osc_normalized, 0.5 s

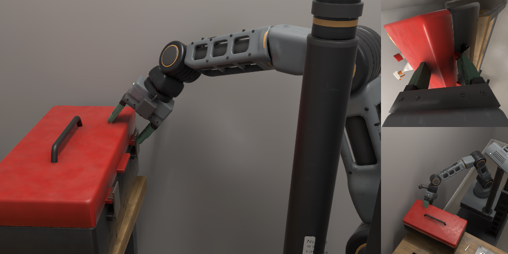R 312 492 162, -3 64 -77, 4 -77 -64, 68. Camera -512 270 538, 91 9 -41, 10 -100 0

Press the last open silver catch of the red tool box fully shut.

[0.017, -0.278, 0.340, -0.050, 0.001, 0.009, -1.00]
